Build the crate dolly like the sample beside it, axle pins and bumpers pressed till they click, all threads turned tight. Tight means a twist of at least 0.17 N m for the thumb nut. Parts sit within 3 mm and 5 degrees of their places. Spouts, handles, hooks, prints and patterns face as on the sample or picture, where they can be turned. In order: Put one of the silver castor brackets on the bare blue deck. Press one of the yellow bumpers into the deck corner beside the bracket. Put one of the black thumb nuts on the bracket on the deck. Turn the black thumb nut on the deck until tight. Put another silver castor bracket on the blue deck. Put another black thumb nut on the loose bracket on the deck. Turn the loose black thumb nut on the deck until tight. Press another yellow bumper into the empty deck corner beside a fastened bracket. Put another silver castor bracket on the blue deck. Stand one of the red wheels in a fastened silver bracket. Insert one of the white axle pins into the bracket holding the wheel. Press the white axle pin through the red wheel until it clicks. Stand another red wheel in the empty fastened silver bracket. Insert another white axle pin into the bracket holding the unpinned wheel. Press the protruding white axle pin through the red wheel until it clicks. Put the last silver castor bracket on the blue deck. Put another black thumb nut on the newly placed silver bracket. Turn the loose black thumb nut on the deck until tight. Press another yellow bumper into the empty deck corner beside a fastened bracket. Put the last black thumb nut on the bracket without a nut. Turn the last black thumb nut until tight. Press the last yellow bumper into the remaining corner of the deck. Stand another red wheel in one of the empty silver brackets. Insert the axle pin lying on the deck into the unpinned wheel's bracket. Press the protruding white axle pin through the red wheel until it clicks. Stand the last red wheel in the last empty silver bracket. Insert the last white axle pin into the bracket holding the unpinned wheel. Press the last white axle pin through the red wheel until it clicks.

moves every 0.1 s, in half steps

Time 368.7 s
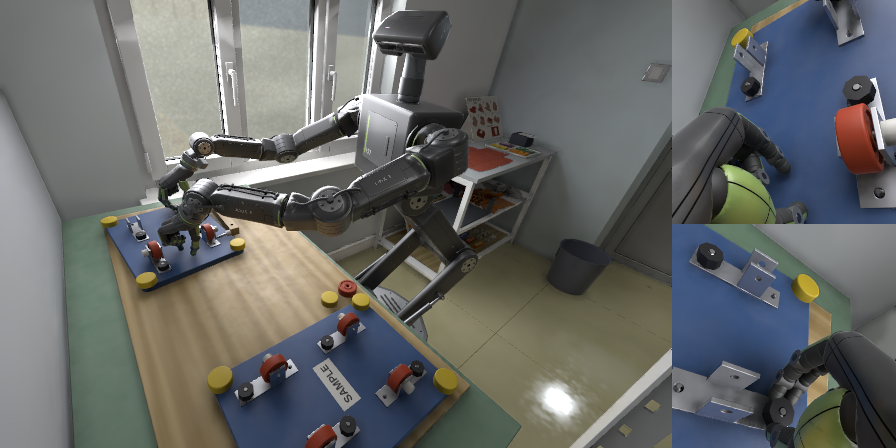C531 R377628475499600499412499453017t511530623i524560624m506564624r490542556l478542551e459592530 L409631419499600500593501462015t515474624i515432625m506457574r491460566l479461559e504580395

R496496500500532500500t512536483i498489496r499501500 Li500502500
R496496500501528502500
R497496502501518502500t514536483 Li500503500
R497496502501510502500
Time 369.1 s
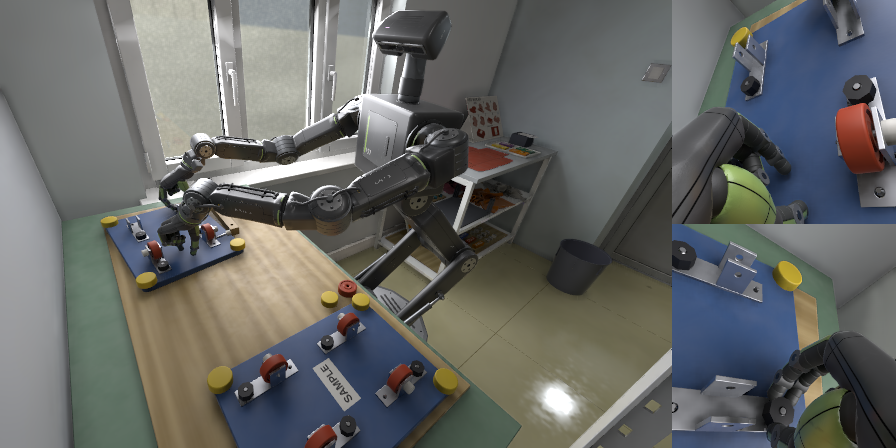C531 R377628475499600499406499466016t511531623i524560624m506564624r490543556l478542551e460593529 L409631418500600500593500462014t515473625i515432626m506457574r491460566l479461559e504580395

Lt502498500
Rt515536482m499482491
hold
R496496500501516502500
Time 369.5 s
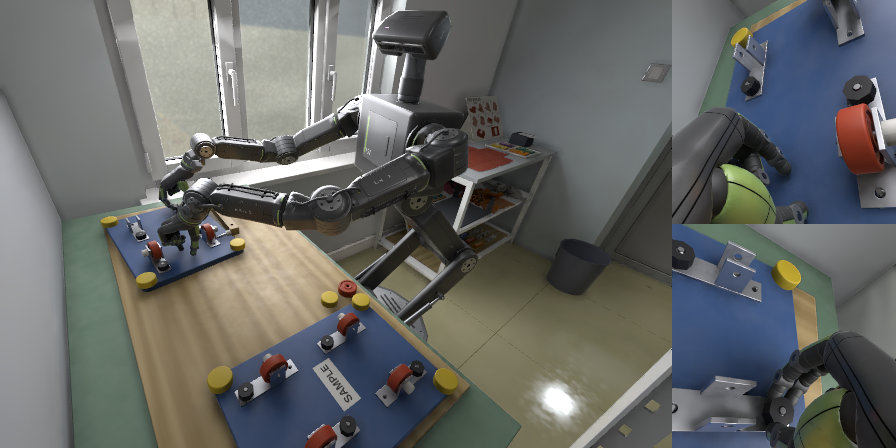C531 R377628475499600499406499467016t511531623i524560624m506564624r490543556l478542551e460593529 L408631419500600500593500462014t515474625i515433626m506457574r491460566l479461559e504580395

R496496500501530502500t516536482
R497496502500534500500
R497496502500530500500
R497496502501520502500
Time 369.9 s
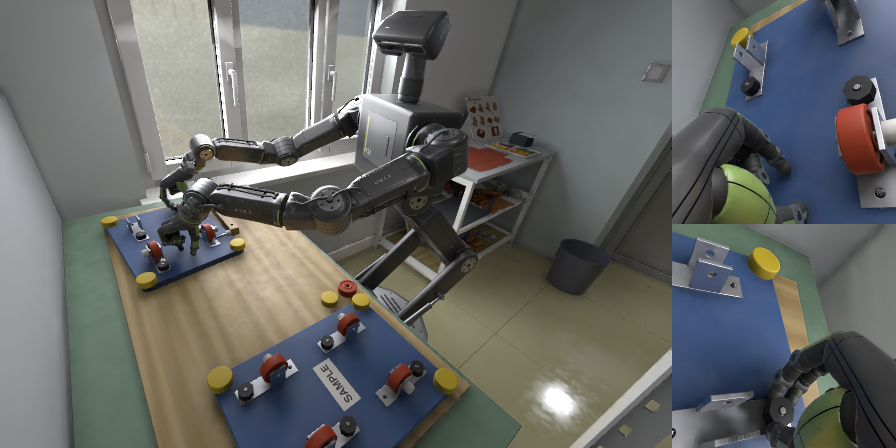C531 R377628475500600499401499487016t511531623i524560624m506564624r490543556l478542551e460593526 L408631419500600500593500462014t515474625i515433626m506457574r491460566l479461559e504580395

R497496502t517536482i497488495
hold
Rt518536482m499481491 Li500502499
Rt515530487i497490496m499485493 L506522499
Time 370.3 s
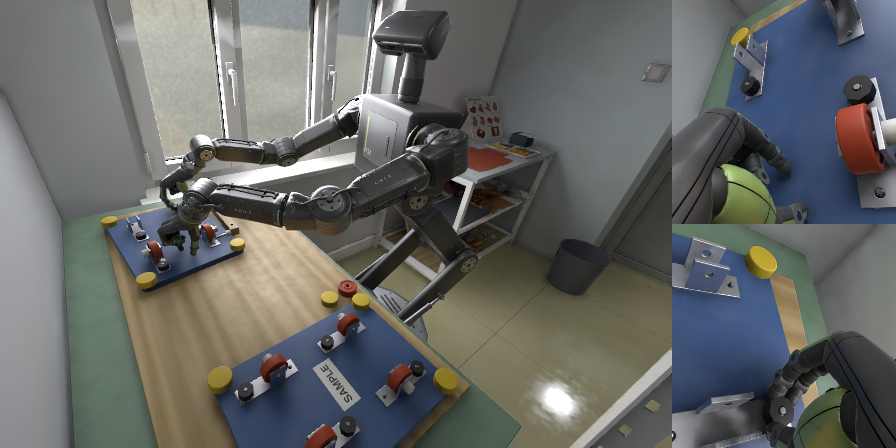C531 R377628475499600500401499488016t511531623i525560624m506564624r490543556l478542551e460593526 L409631418500600500593500462014t515473624i515433625m506457574r491460566l479461559e504580395

R497496502500494500500t507512497i499496499m500494498 L506514499
R497496502500480500500t500499500i500501500m501501500 L504502500i500499500
R497496502501472502500t500497500i500503500m501503500 L504482500
R499496503501472502500t500497499i500505500m500506500 L506460499t502500500e502482480
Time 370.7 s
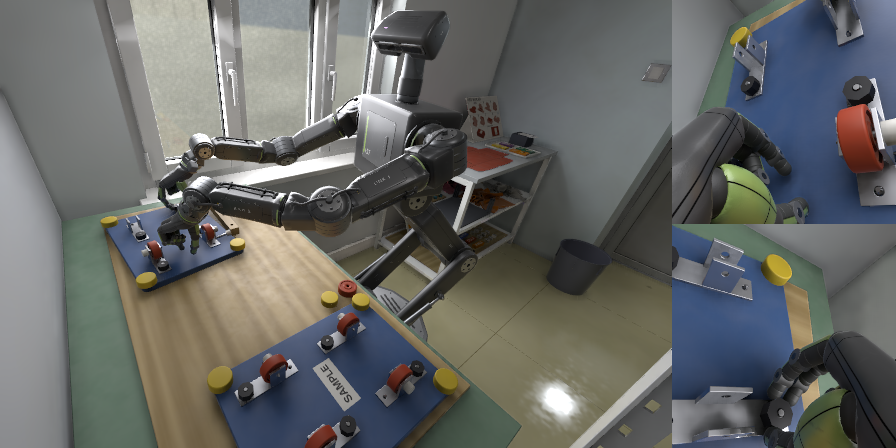C531 R376628475500600500404500472023t512526624i525562624m506565624r490543556l478542551e460593528 L409629418501600500593499462012t517472624i515433625m506457574r491460566l479461559e504580394

R501496502499482503500t502496500i500508501m500506501r500500503l500499501 L512436493t500502500
Rt503496500i499506501m500503501r500499504l501498505 L522426489500496500500t499502500
R504496500500500500500t504498501i499504501r500498507l500498504 L534424479500494500500t498502500
R504496500t502500501r500499504l501499506 L543424471500494500500
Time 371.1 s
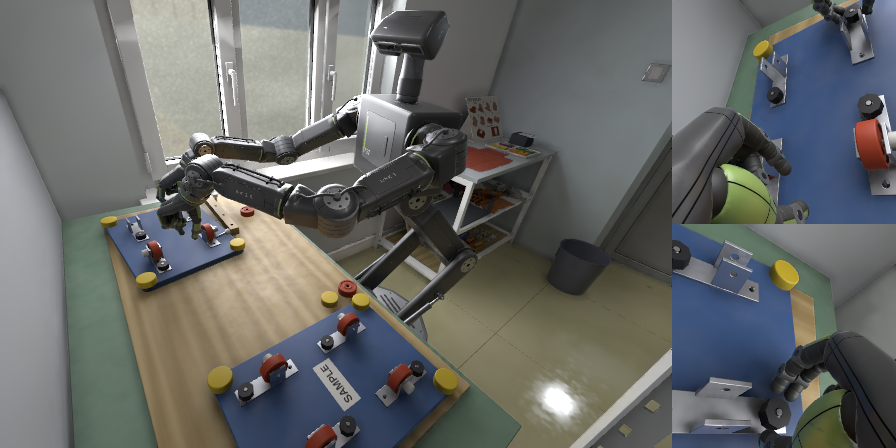C531 R376628475499600500406499467032t515522624i524569625m506570625r490541562l478540555e460593529 L414614415500600499594500465014t516474624i515433625m506456574r491460566l479461559e507574386

R504488500r500501503 L552424463500492500500
R504476500t500501500r500500502l501500504 L560422461502490499500
R505462497500498500500i500501500l500500502 L567426457502488499500
R512450493500496500500t500496500i500506500m500505500r500499501 L570434453500488500500e550478444
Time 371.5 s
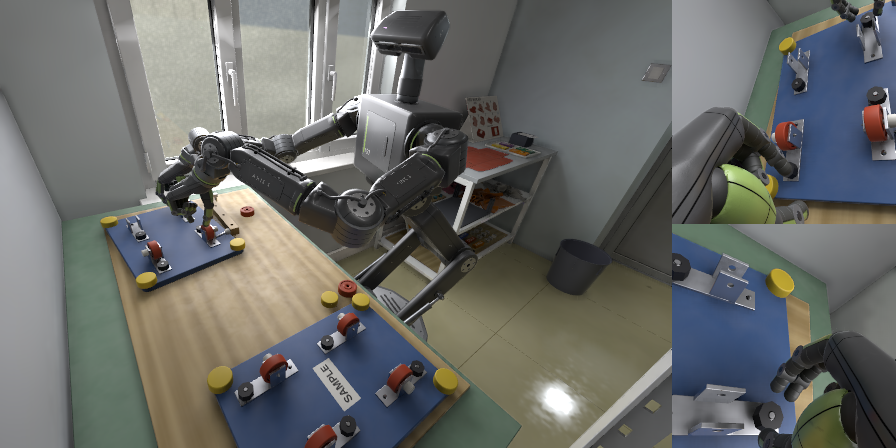C531 R377623474499600500406499466032t515523624i524570625m506570625r490541564l478539559e459591529 L427598406500600499596500473014t515474624i515433625m506456574r491460566l479461559e516570373

R524440485500494500500t500488500i500513500m500512500r500499501 L573448451500488500500e555480445
R536438478500492500500t500489500 L576460449502486499500
R550442467500488500500m500507500r500499501 L583476444501486497500
R563452457500486500500 L587488442501486497500
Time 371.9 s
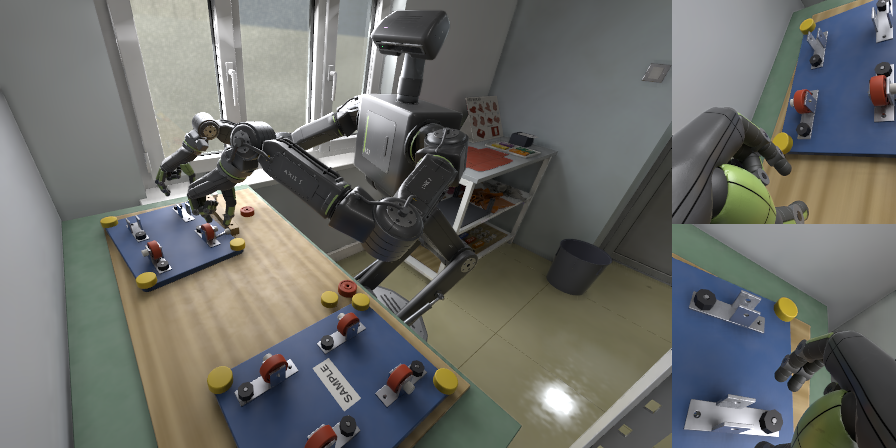C531 R386610469499600500409499459055t515512624i524582625m506581625r490540566l478539560e458590530 L444591394500600499599500483014t515474624i515433625m506456574r491460566l479461559e531568361

R575468447500482500500 L588494441500486500500
R583480444500480500500 L589498438500486500500
R585492443502480499500e506514491 L589500438501486497500
R587496442502480499500 L588498441501486497500
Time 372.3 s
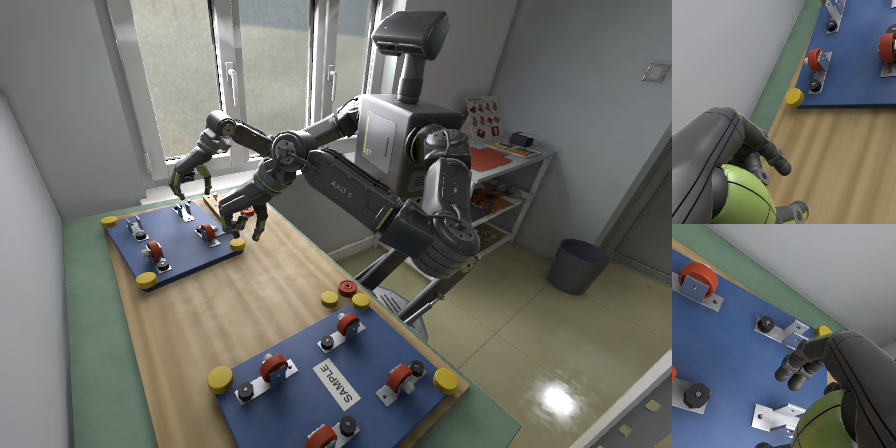C531 R403607456498600500416499446056t515511624i524582625m506582625r490540566l478539560e460593528 L463591381500600500600500494014t515474624i515433625m506456574r491460566l479461559e551568352

R587498442499478498500 L588498441500488500500e601478478
R588498441499478498500 L588498441500490500500
R588500441499478498500 L591498442500492500500
R587498442499478498500 L589498443499492498500
